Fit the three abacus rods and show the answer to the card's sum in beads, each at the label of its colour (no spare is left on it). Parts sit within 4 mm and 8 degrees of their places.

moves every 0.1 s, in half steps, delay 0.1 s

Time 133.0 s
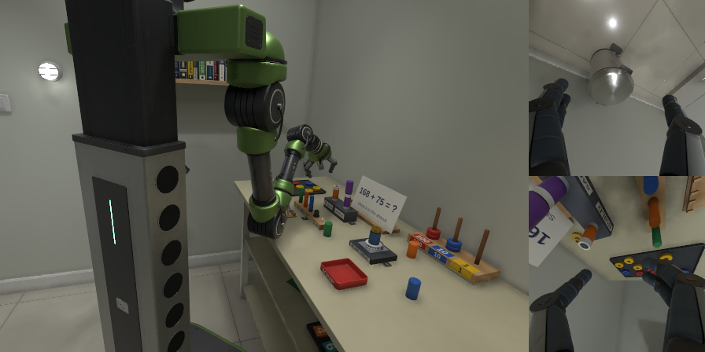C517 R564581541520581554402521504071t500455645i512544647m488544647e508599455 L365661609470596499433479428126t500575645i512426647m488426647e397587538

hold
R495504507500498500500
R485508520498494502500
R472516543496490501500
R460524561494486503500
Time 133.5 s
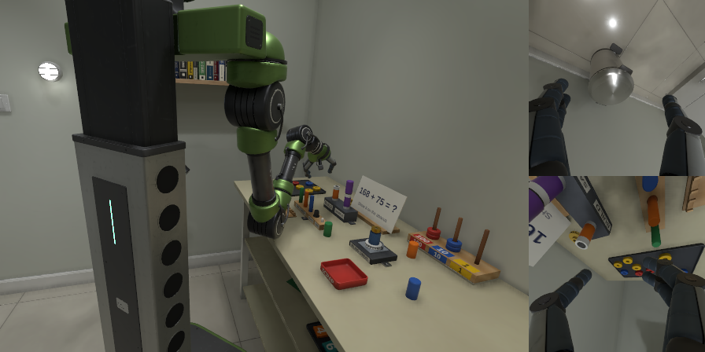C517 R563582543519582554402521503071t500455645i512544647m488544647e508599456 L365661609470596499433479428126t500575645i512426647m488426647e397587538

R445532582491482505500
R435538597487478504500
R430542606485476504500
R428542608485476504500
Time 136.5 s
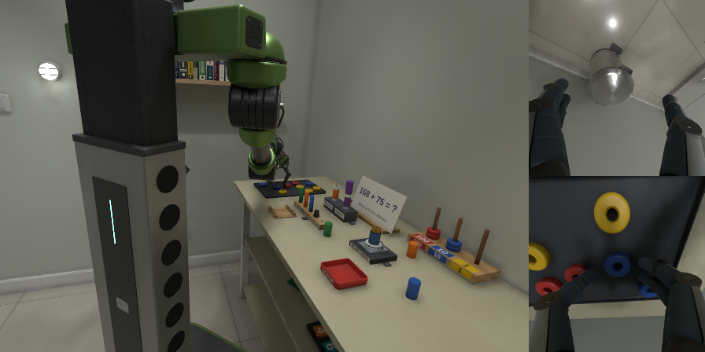C517 R524617602494599509408498462058t500462645i512537647m488537647e503569504 L365661609470596499433479428126t500575645i512426647m488426647e397587538

R500514498t500505500i500495500m500495500
Rt500505500i500495500m500494500
Rt500505500i500495500m500494500
Rt500505500i500494500m500494500
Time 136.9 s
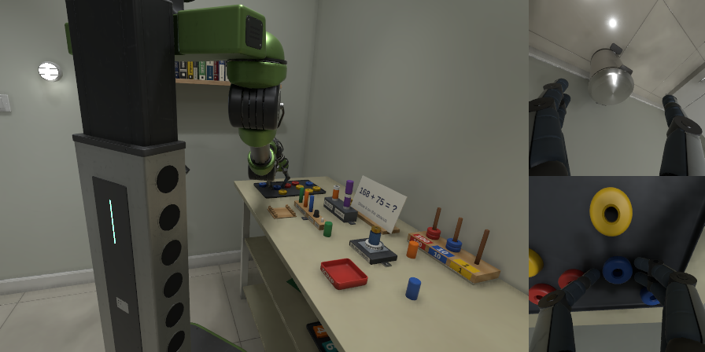C517 R524621602494599509408498462047t500468646i512532647m488531647e503569504 L365661609470596499433479428126t500575645i512426647m488426647e397587538

Rt500505500i500494500m500494500
Rt500505500i500494500m500494500
R502496496t500505500i500494500m500494500
R502484496t500502499i500498499m500498499
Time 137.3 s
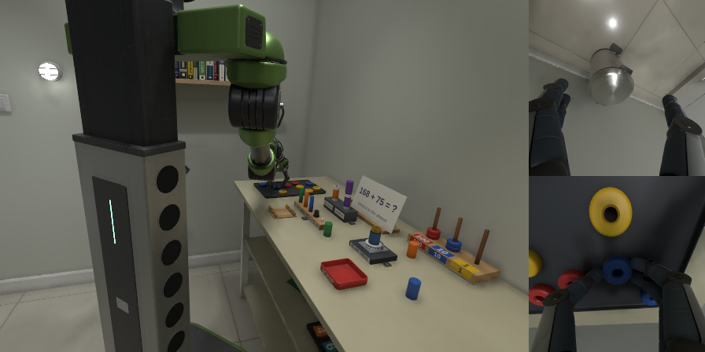C517 R524621602494599509408498462036t500473646i512526647m488525647e503569504 L365661609470596499433479428126t500575645i512426647m488426647e397587538

R503474494502500500500t500506498i500495498m500495498
R501474496t500511496i500493497m500493497
Rt500512497i500492498m500492498
Rt500511497i500492498m500492498
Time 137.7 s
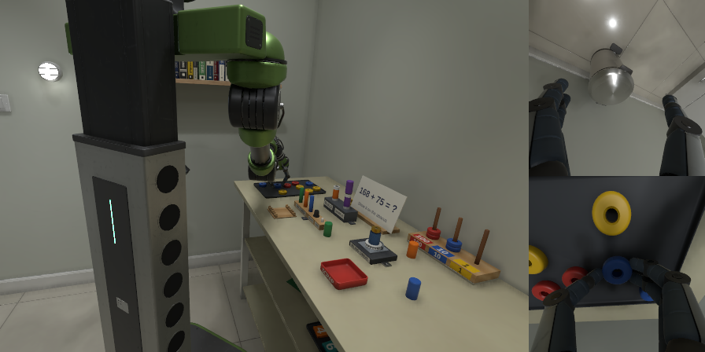C517 R524618602494599510408498462034t500474645i512525646m488524647e503569503 L365661609470596499433479428126t500575645i512426647m488426647e397587538

hold
Ri500491498m500491498
hold
R508482487506500499500
R518456468516502498500
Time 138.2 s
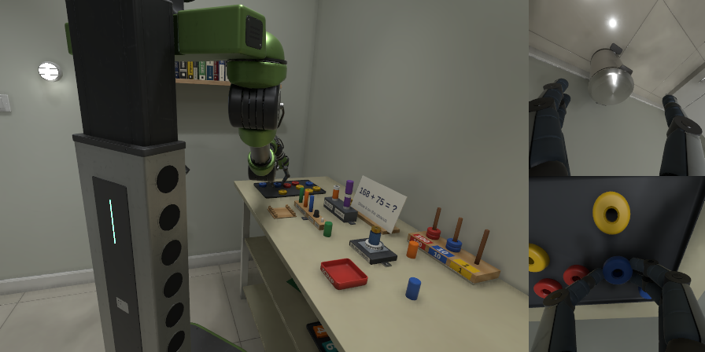C517 R524617602494599510408498462033t500475645i512525646m488524647e503569504 L365661609470596499433479428126t500575645i512426647m488426647e397587538

R535436444529506496500
R549428419537510495500
R559432403537512495500
R564436393535514494500
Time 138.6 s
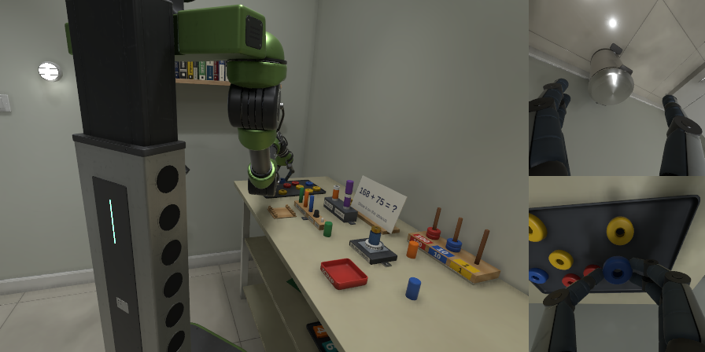C517 R530608593497597526406506466033t500475645i512525646m488524647e504580493 L365661609470596499433479428126t500575645i512426647m488426647e397587538

R566438389529516496500
R568440390525518495500
R568442390521518495500
R568442390519520494500
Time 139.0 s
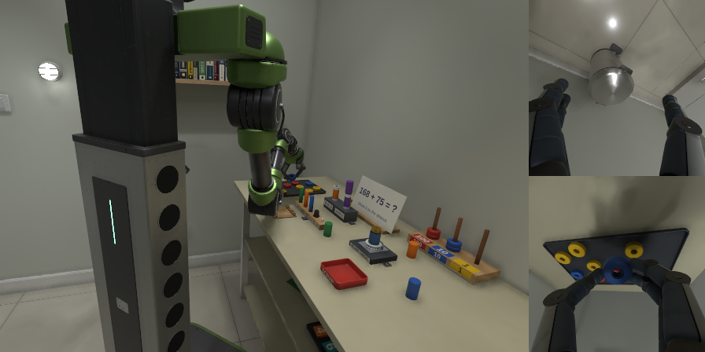C517 R541597576503591542404514476033t500475645i512525646m488524647e506591477 L365661609470596499433479428126t500575645i512426647m488426647e397587538

R570442390517520494500
R570442392515522496500
R568442392515522496500
R568442394515522496500
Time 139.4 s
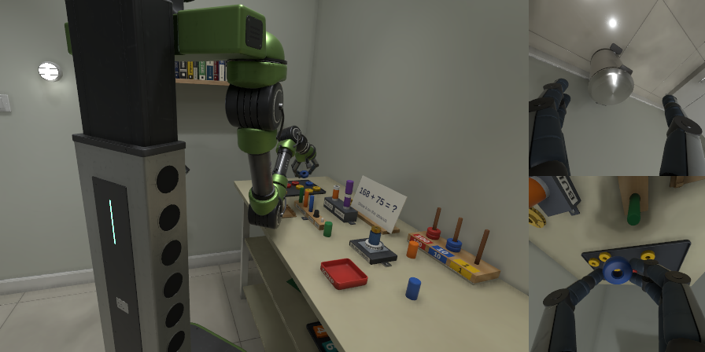C517 R552588558511586550402519489033t500475645i512525646m488524647e507596465 L365661609470596499433479428126t500575645i512426647m488426647e397587538

R568442392513524494500
R568442392513524494500
R568442394511526493500
R568446394511526495500
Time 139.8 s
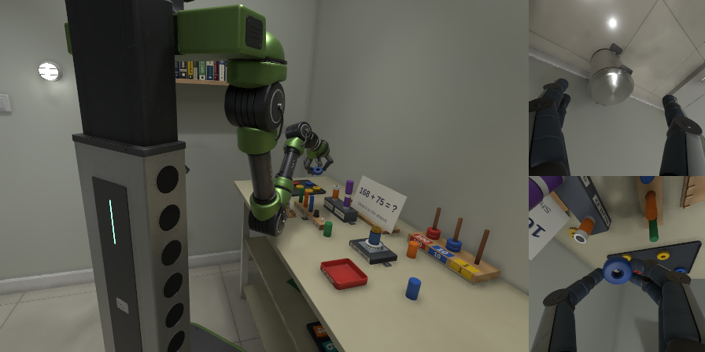C517 R565577539522581555403522506033t500475645i512525646m488524647e509599457 L365661609470596499433479428126t500575645i512426647m488426647e397587538

R572450394509528495500
R578454395507530495500
R586464398504532497500
R593472403502534500500
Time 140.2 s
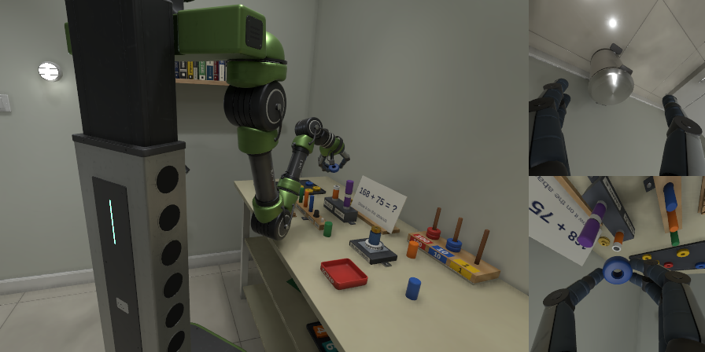C517 R578569522533578554406524523033t500475645i512525646m488524647e513599454 L365661609470596499433479428126t500575645i512426647m488426647e397587539

R598484408498534502500
R604490412495534505500
R608498413493532507500
R610500415493532509500
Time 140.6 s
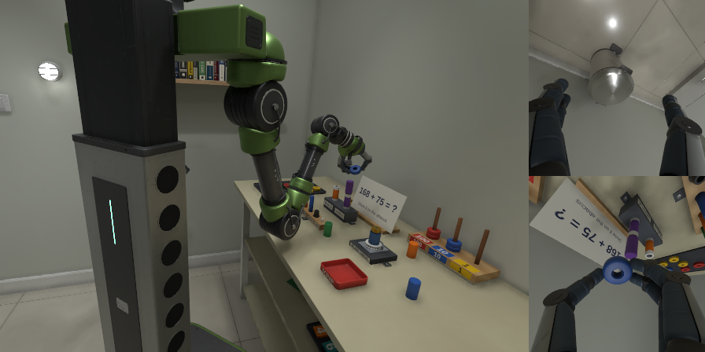C517 R593567509540579547410523538033t500475645i512525646m488524647e518598454 L365661609470596499433479428126t500575645i512426647m488426647e397587539

R610502415493532509500
R610502415491532511500
R610500415490532513500
R610500415490530515500
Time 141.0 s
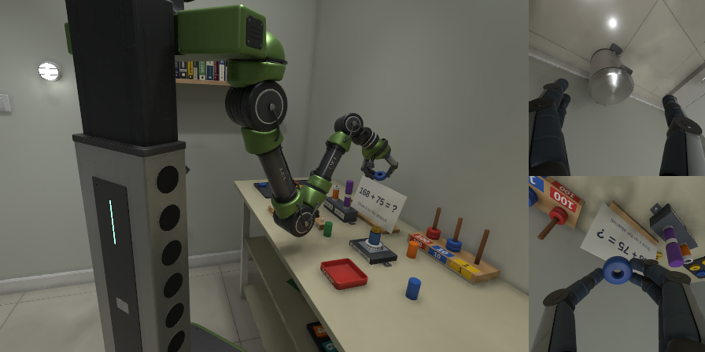C517 R611568495542583536417519552033t500475645i512525646m488524647e529594454 L365661609470596499433479428126t500575645i512426647m488426647e397587539

R609500417490528517500
R609500417492528519500
R610500415491526521500
R610500415491526525500
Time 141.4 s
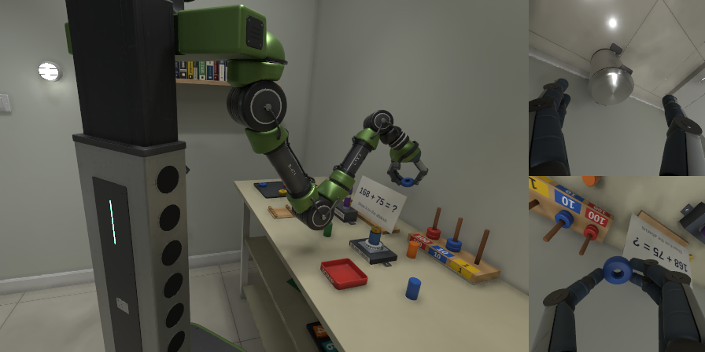C517 R630568481538589525425514564033t500475645i512525646m488524647e543588454 L365661609470596499433479428126t500575645i512426647m488426647e397587538

R612500415488524529500
R612500415488522531500
R605498423488520531500
R589498433490518531500
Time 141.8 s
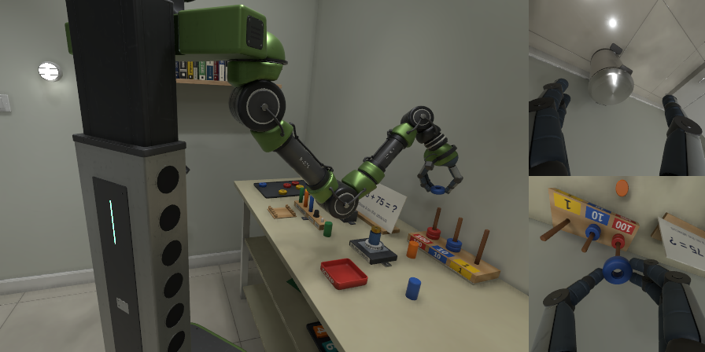C517 R650569465523596514433505574033t500475645i512525646m488524647e563572451 L365660608470596499433479428126t500575645i512426647m488426647e397587538

R569498446493514525500
R549498460495510520500
R532498472496506514500
R520498482497504510500
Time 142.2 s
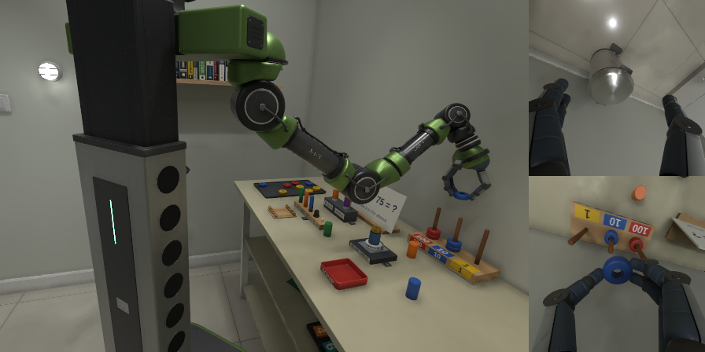C517 R660569458511599510438499578033t500475645i512525646m488524647e572562450 L365660608470595499433479428126t500575645i512426647m488426647e397587538

R511498489
hold
R502498496
R500496498500500500500
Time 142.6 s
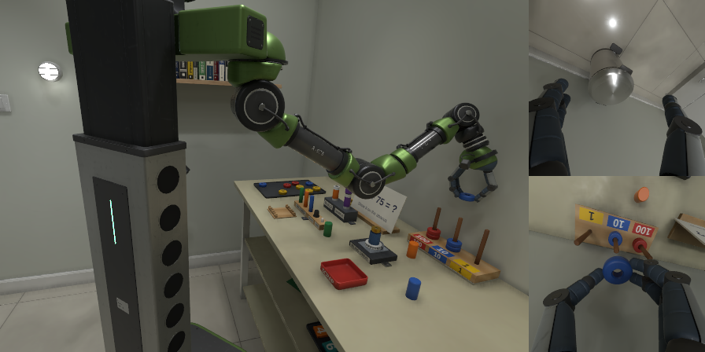C517 R662569456508599508439498579033t500475645i512525646m488524647e575558449 L365660608470595499433479428126t500575645i512426647m488426647e397587538

hold
hold
R498498498
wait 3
R496498499
R494498501
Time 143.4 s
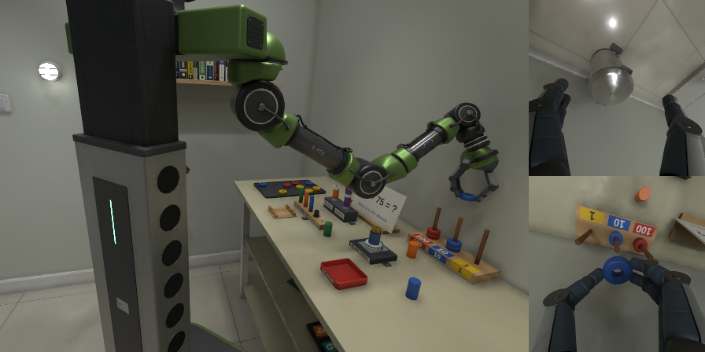C517 R662569456507599508439498579033t500475645i512525646m488524647e575558449 L365660608470595499433479428126t500575645i512426647m488426647e397587538

hold
hold
hold
hold
R498508498
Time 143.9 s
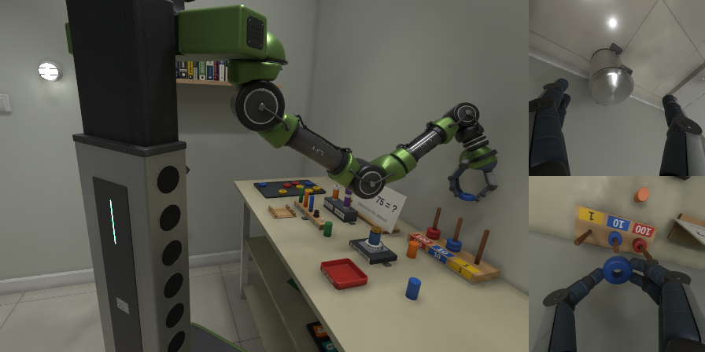C517 R662569456507599508439498579033t500475645i512525646m488524647e575558449 L365660608470595499433479428126t500575645i512426647m488426647e397587538

R498522498
R496548499
R496566499
R496572499
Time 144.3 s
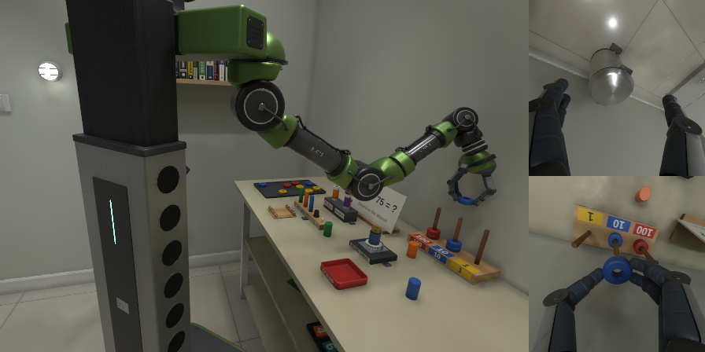C517 R662574456507599508439498579033t500475645i512525646m488524647e574560449 L365660608470595499433479428126t500575645i512426647m488426647e397587538

R496564499
R498556500500500500500
R498554500
R500566498
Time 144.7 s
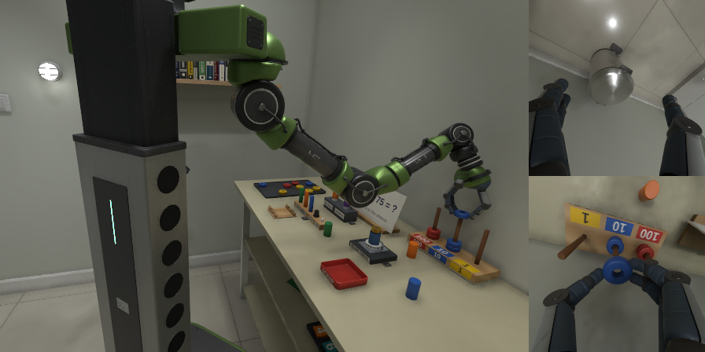C517 R662585457507599508439498579033t500475645i512525646m488524647e571565448 L365660608470595499433479428126t500575645i512426647m488426647e397587538

R500578498
R500584498
R500580498
R498562498
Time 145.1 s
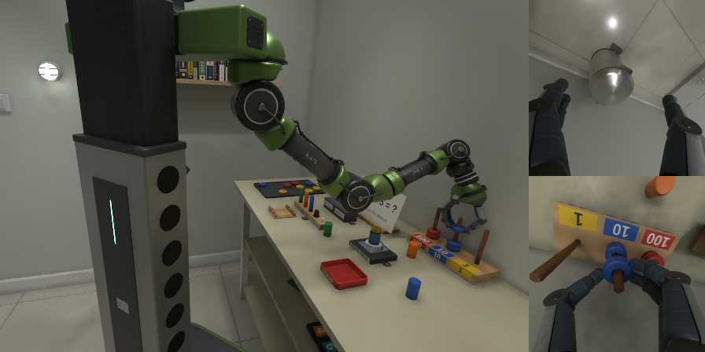C517 R662599456507599508439498579033t500475645i512525646m488524647e567569447 L365660608470595499433479428126t500575645i512426647m488426647e397587538

R498544498
R498524498
hold
hold
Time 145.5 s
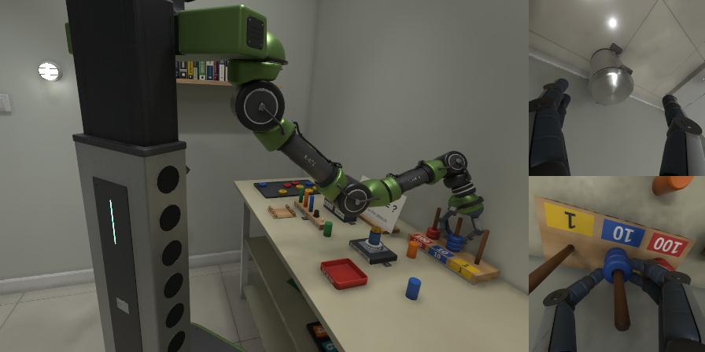C517 R662605456507599508439498579033t500475645i512525646m488524647e566571447 L365660608470595499433479428126t500575645i512426647m488426647e397587538

hold
R498498500t500507498i500493498m500493498
R498494500t500502500i500498500m500498500
R498482500t500499500i500501500m500501500
R498464500t500498500i500502500m500502500
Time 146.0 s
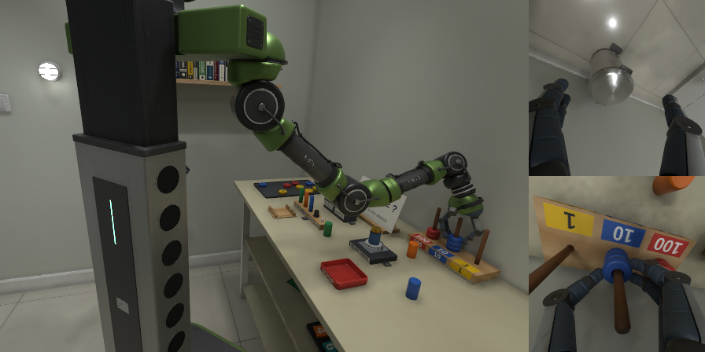C517 R662605456507599508439498579034t500474645i512525647m488524647e566571447 L365660608470595499433479428126t500575645i512426647m488426647e397587538

R496432499501500496500t500497500i500504500m500504500
R494406501501500492500t500496500i500504500m500504500
R487382508504498484500t500488500i500512500m500513500
R476374517507494475500t500484500i500515500m500517500
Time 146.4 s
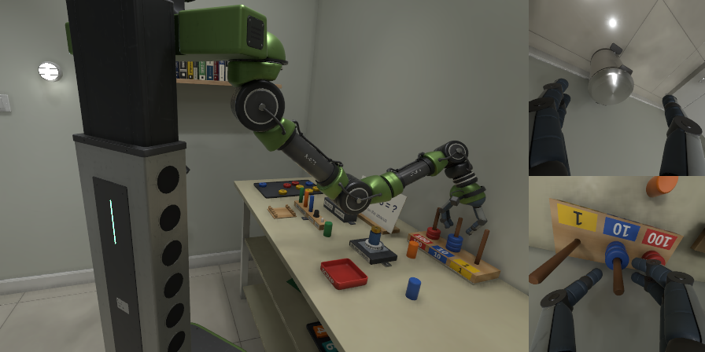C517 R662592457511599509439500579045t500468645i512531647m488530647e567570448 L365660608470595499433479428126t500575645i512426647m488426647e397587538

R458382533510488465500t500487500m500514500
R439398549511484461500
R421422569511478461500
R409442581510474465500
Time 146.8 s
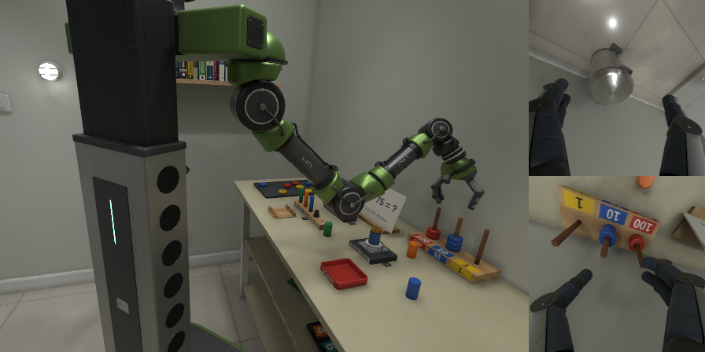C517 R654574464530594516433509574071t500456645i512543647m488543647e560576449 L365660608470595499433479428126t500575645i512426647m488426647e397587538

R402464590508470469500
R398478592507466475500
R397490594507464479500
R397496594504462482500
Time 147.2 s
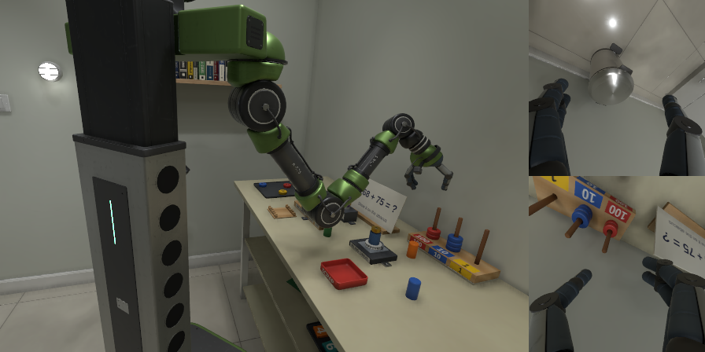C517 R640569478541588525425517563071t500455645i512543647m488544647e550584452 L365661609470595499433479428126t500575645i512426647m488426647e397587538

R397498594504460484500
R397500596502460486500
R399500596502460488500
R399500596501460490500
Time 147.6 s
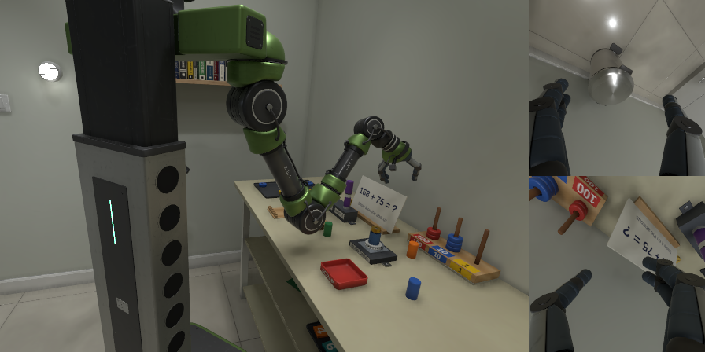C517 R623569494542583536414524546071t500455645i512543647m488544647e537591454 L365661608470596499433479428126t500575645i512426647m488426647e397587538

R399500594503458490500
R399500594501458492500
R399500594501458492500
R401498594501458492500
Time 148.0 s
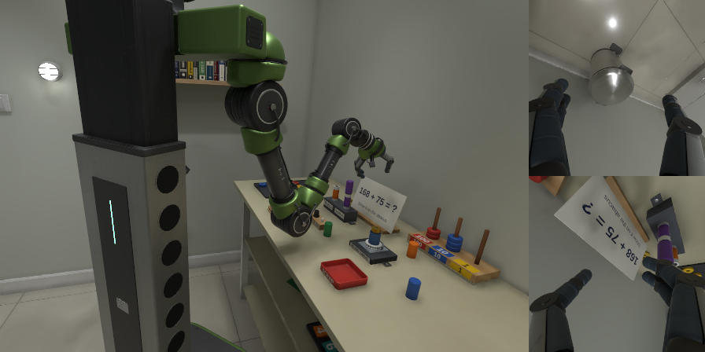C517 R604569513537581546407530522071t500455645i512543647m488544647e525595455 L365661609470596499433479428126t500575645i512426647m488426647e397587538

R399500594501458492500
R401498594501458494500
R399500594501460494500
R401500596501460494500
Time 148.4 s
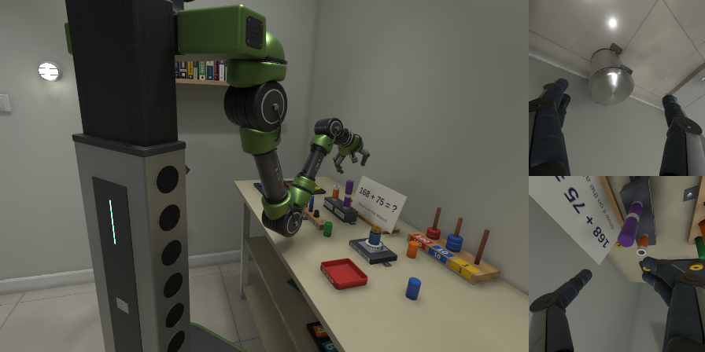C517 R590569527529580553406533502071t500455645i512543647m488544647e520597457 L365661609470596499433479428126t500575645i512426647m488426647e397587538

R401500596501460494500
R401498596501460496500
R401498596501460496500
R401498594501460496500
